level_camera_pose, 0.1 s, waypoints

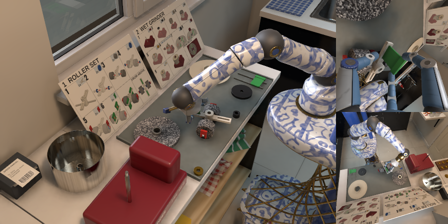R 111 978 1103, 22 72 65, 21 -69 69, 59, tips 0 -42 147, 31 17 148, -31 17 148. Base. Camera 1961, 1 67 74, 100 -1 0
R528744526522572565521431569059t500500500i500500500m500500500 B500500500

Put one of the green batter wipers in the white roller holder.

R528745526522573564522432570044t500499500i480497494m521497494
